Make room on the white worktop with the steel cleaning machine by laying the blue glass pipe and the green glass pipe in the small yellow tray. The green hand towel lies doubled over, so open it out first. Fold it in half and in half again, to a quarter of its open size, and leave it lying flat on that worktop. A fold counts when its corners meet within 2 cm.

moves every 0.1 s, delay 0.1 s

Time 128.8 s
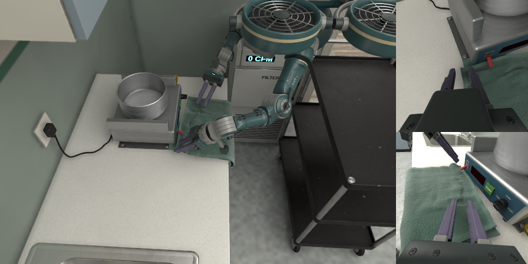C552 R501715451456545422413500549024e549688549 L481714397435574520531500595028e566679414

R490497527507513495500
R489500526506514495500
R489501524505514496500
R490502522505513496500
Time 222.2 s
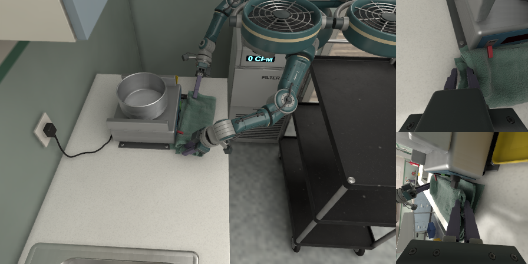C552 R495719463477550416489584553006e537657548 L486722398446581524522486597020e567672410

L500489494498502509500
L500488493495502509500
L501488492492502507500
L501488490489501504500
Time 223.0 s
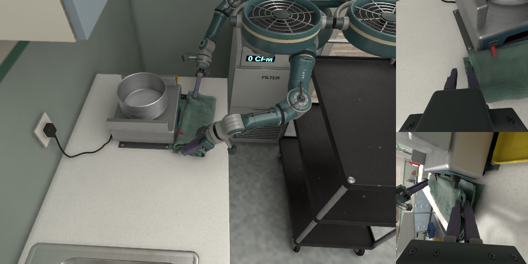C552 R495719463477550416489584553006e537657548 L487713392436576512527507596020e577668406

L500498498498500500500
hold
L500500500
hold
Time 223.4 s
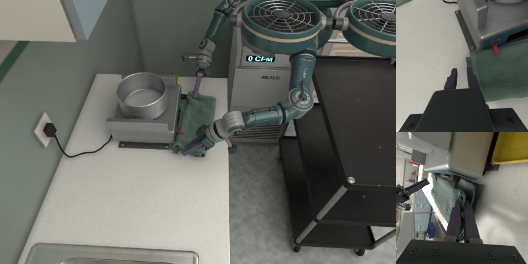C552 R495719463477550416489584553006e537657548 L487712391435576508527513595020e578667405

hold
hold
L495501501500500500494
L490502502500500500489
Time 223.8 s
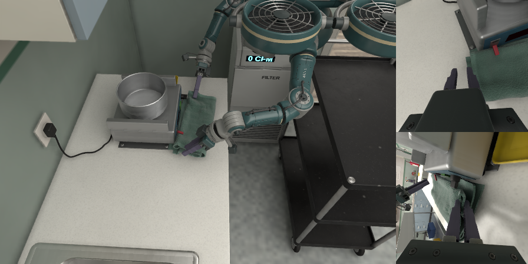C552 R495719463477550416489584553006e537657548 L487712391435576508527513595020e578667405

L483504504500500499500
L479504504500499498490
L477504505
L478505504499500499500
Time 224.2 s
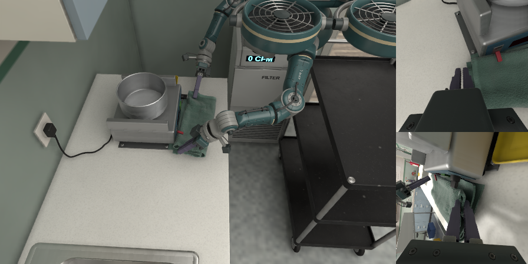C552 R495719463477550416489584553006e537657548 L481713392436577508527512596003e570670408

L485508503499500499500
L491510503
L497512502
L500513501
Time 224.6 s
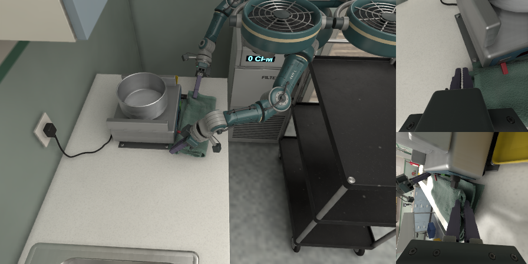C552 R495719463477550416489584553006e537657548 L475716393437578508527512596003e562672413

L501514501
L501513501
L498509501500501501500
L497506501501501503500
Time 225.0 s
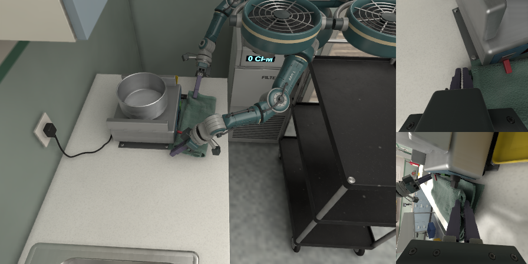C552 R495719463477550416489584553006e537657548 L475721394437578508527512596003e562674414

L495502503501501505500
L495501503501501505500
L494500503501502504500
L494500503501501503500
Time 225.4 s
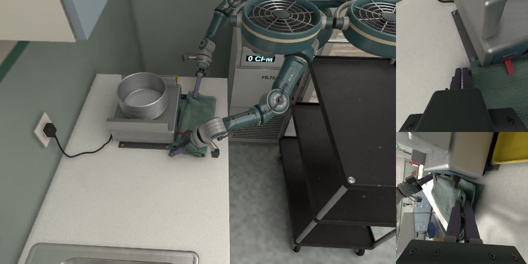C552 R495719463477550416489584553006e537657548 L473723395434574509528513595003e562676414

L494500504
L495499504
L495497503
L497495501500500500504
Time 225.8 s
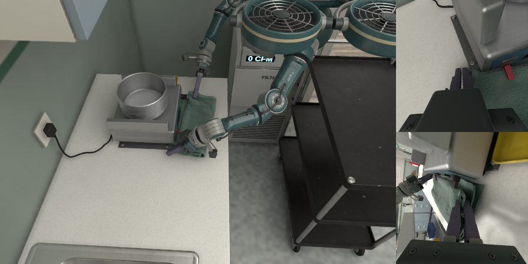C552 R495719463477550416489584553006e537657548 L471723396432572511528513595003e561676416

L499491501
L501488499500500500510
L504484495500500499500
L508482491500499498506
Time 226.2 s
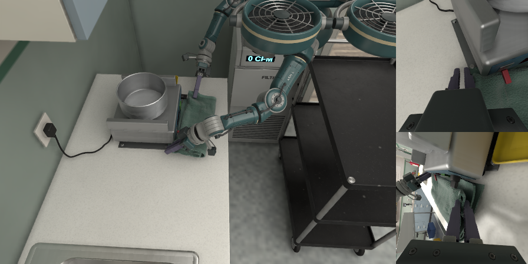C552 R495719463477550416489584553006e537657548 L470720397432572511528513595013e561675415

L513480487499499497500
L517482485499499496505
L520486486
L521491488500499499500
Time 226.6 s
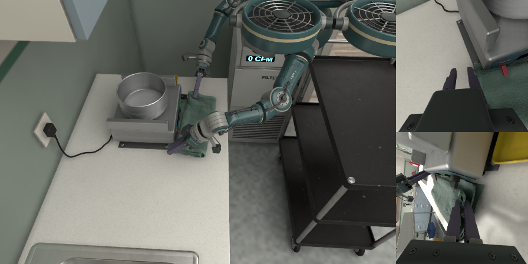C552 R495719463477550416489584553006e537657548 L475712392434575509528513595024e563671412

L518496492
L513498495
L507499498
L503499499
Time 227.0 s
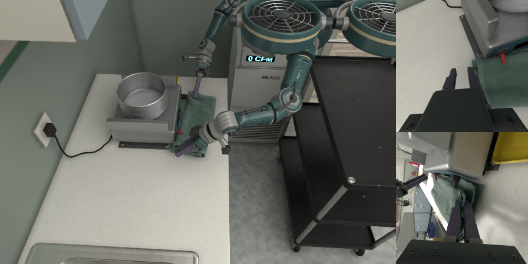C552 R495719463477550416489584553006e537657548 L482710388435576508527512596024e570669408

hold
hold
hold
L497503502502499500500
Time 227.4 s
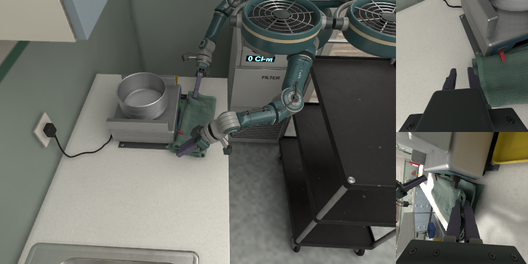C552 R495719463477550416489584553006e537657548 L482709388435576508527512596024e571669408

L494505504504498501500
L491508507507497502500
L489509509509497503500
L487511510510496504500
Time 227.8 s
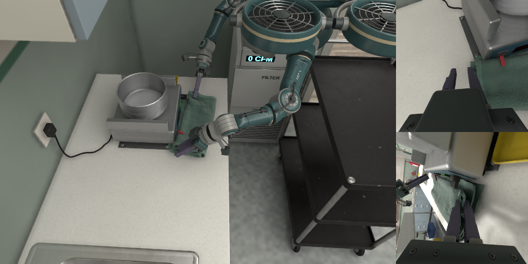C552 R495719463477550416489584553006e537657548 L481711389434574511525508597024e569670409

L487511509509496504500
L489511507507497503500
L492511506504498501500
L495512504502499500500
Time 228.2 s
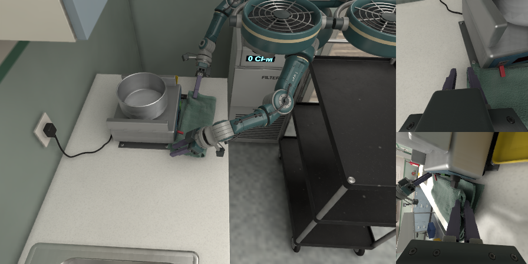C552 R495719463477550416489584553006e537657548 L475716393430569517520496598024e565674412

L497512503
L499509504502500500500
L500505506504500500500
L501503506505500499500
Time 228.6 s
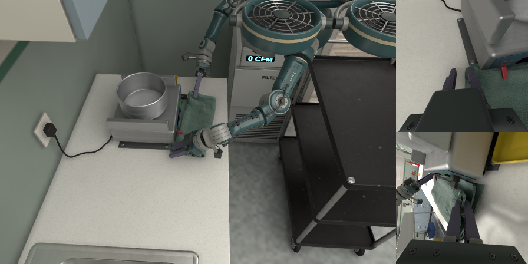C552 R495719463477550416489584553006e537657548 L474720395430569518519494598024e563676414

L501503506506500499500
L501503505504500499500
L501504503
L500504501
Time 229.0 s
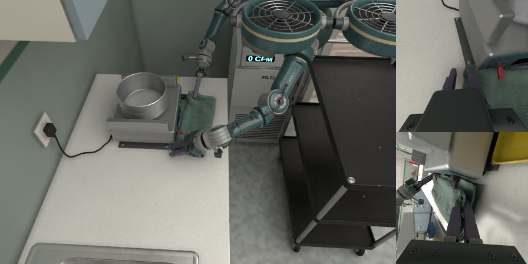C552 R495719463477550416489584553006e537657548 L475721397430568523519487597024e562676415

L500503500
L500502500
hold
hold
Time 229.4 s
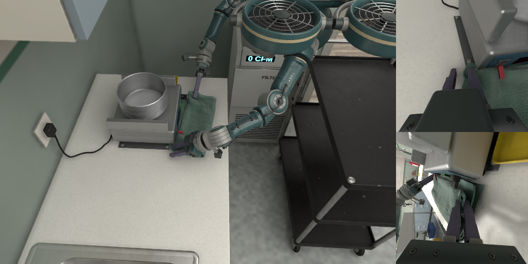C552 R495719463477550416489584553006e537657548 L475722397431568523519487597024e562676415

L500500500501500500495
hold
L500500501
hold
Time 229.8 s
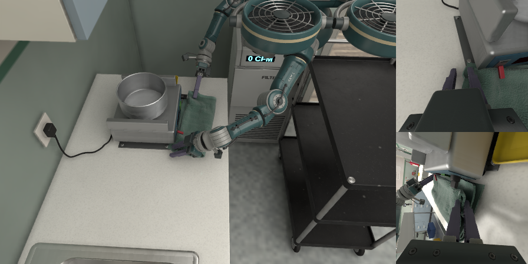C552 R495719463477550416489584553006e537657548 L475722397431568523519486597022e561676415

L500500500499500500495
L500500501
L501500502500500500496
L501500502
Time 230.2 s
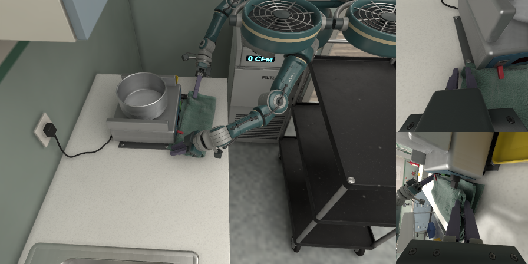C552 R495719463477550416489584553006e537657548 L475722398431568523519487597010e562676415

L500500502500500500495
L500500503
L501500503
L501500503
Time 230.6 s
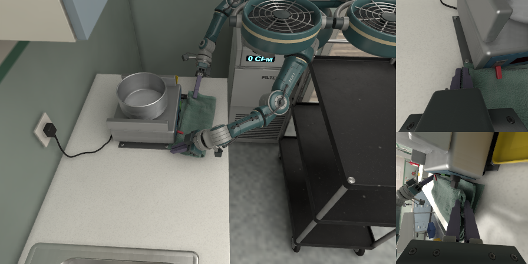C552 R495719463477550416489584553006e537657548 L475722399431568523519486597003e563677415

L500500503
L500500502500500500496
hold
hold
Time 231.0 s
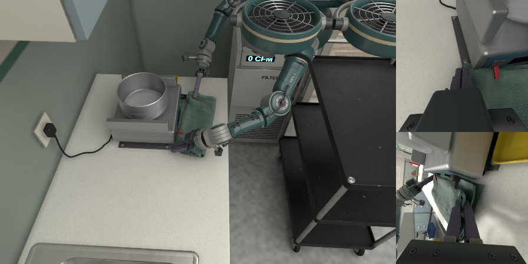C552 R495719463477550416489584553006e537657548 L475722399431568523519487597002e564677414

L500499500500500500509
L500497500
L500495499
L500494499
L500494499
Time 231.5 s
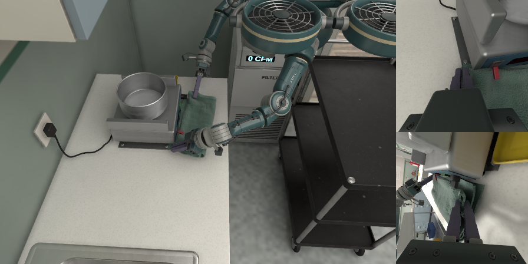C552 R495719463477550416489584553006e537657548 L475721399431568523519487597003e564677414

L500496499
hold
hold
hold
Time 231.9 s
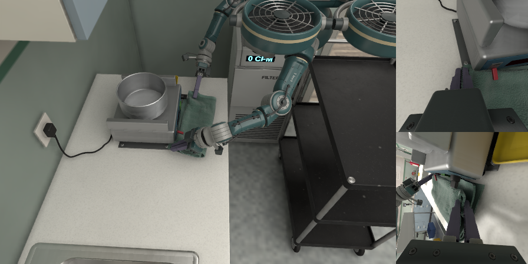C552 R495719463477550416489584553006e537657548 L475719399431568523519487597003e564676414

L499501501
L497500501499501500500
L495500502497501501500
L493500503496502502500
L493501503496502502500
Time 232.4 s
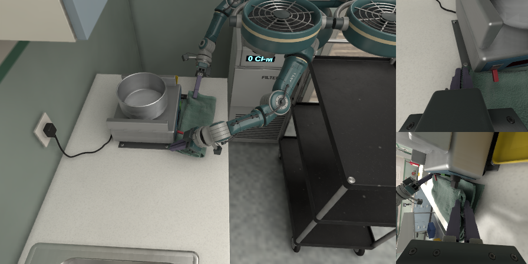C552 R495719463477550416489584553006e537657548 L474719399430568522520488597003e563676414

L494501502497502502500
L496502502
L498505501
L500506500
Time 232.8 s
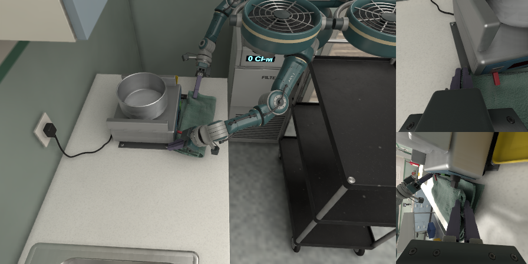C552 R495719463477550416489584553006e537657548 L472720400429568521522493597003e562677415

L501505500
L502503500
L503502499e506499497
L505501499
